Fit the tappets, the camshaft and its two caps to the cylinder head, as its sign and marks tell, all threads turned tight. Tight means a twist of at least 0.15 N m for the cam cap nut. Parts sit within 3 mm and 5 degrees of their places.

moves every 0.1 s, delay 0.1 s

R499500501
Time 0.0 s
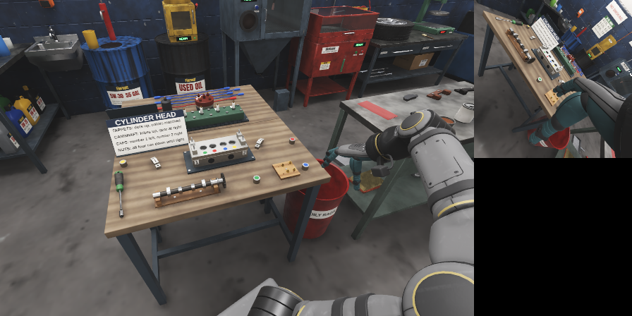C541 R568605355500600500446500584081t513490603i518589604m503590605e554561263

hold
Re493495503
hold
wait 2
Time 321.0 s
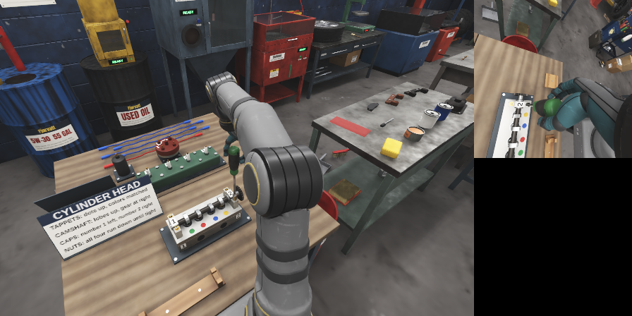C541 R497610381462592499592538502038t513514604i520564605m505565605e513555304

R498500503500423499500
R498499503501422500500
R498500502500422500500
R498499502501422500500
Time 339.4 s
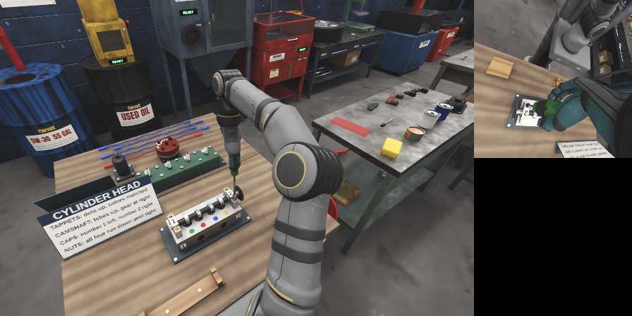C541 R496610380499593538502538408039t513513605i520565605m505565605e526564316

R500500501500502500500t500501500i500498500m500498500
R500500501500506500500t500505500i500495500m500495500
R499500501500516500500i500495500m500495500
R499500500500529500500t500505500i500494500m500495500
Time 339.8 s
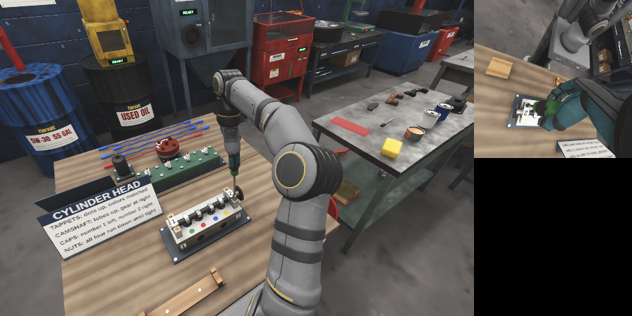C541 R496610380500593538499538407035t513515605i520562606m505563606e526564316

R498499501500546500500i499498499m500498499
R497500501500560500500t501509498i499496499m500496498
R497500502500570500500t501515496i499494498m500493497
R497499503500575500500t501515497i499493499
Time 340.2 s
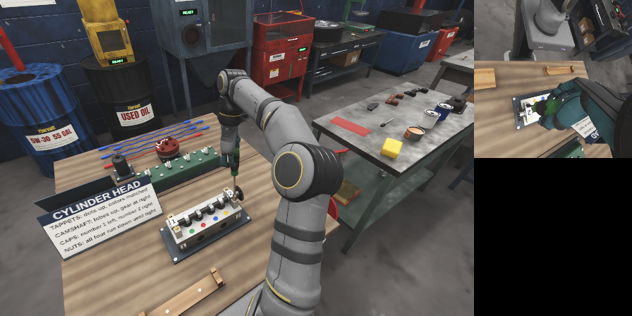C541 R496610380518592534457538418032t513517605i520561605m505562605e526563316

R498499503500577501500t501514497i499492499m500491498
R498499504500577501500t501512498i499493499m500492498
R499499504500577500500t501510498e497486479
R500499504500577500500t501512498e494486478
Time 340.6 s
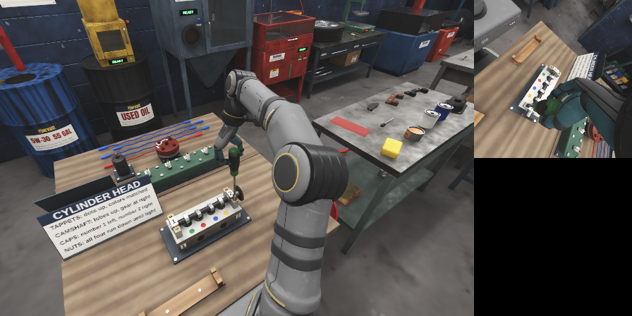C541 R496610380536593510411538475031t513518604i520561605m505562605e525560311

R501499504500577500500t501514497i499492498m500491497e492486477
R502499504501578500500t501509499i499494499m500493499e489487477
R502499504501578500500t501509498m500493498
R503499503500578500500t501511498
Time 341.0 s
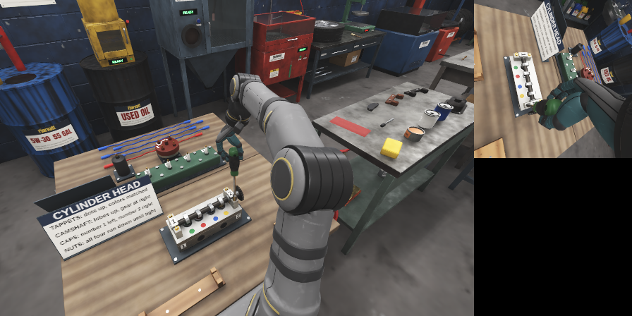C541 R496611381532593481421538548032t513518604i520561605m505562605e523556305

R503499503500577500500t501513498i499493499m500492498
R504499502500577500500t501511498m500493498
R504499501500577499500t501510498i499494499
R504499500500578500500t501511498i499493499m500492498
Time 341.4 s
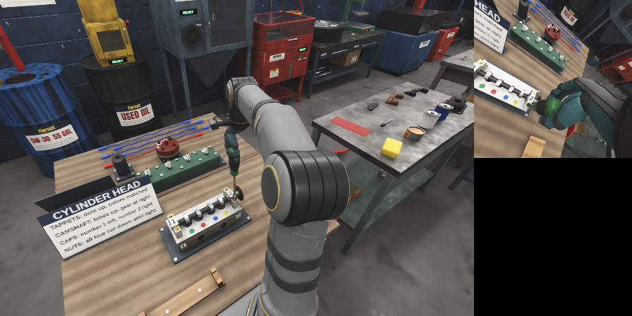C541 R497610381508593463481538591031t513518604i520561606m505563605e518553299

R503499500500578500500t501510498i499494499m500493498
R503499499500578500500t501512498i499493499m500492498
R503499498500578499500t501510498m500493498
R503499498500578499500
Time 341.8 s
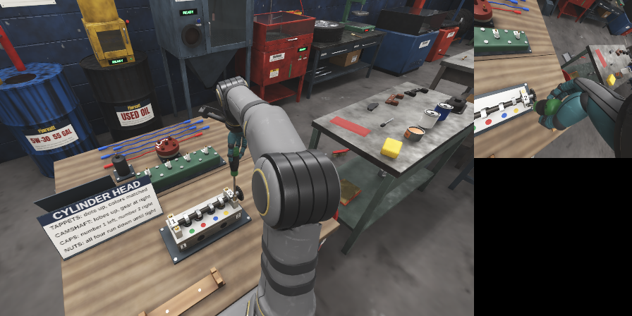C541 R497610381478592469553538576032t513518604i520561606m505563605e515552298

R502499497500578500500t501512498m500492498
R502500497500577500500t501510498m500493498
R501499496500577500500t500509498i499494498
R500500497500577500500e497509520
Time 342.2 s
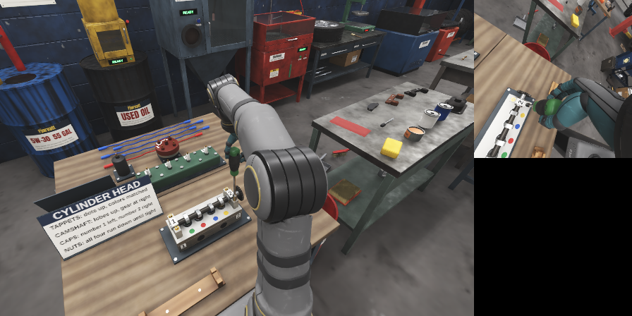C541 R497610381462593495592538513031t513518604i520561606m505563605e513553301

R499499497500578500500
R498499497499576500500i499494499
R498499497499568500500t501510498
R498499498500555500500
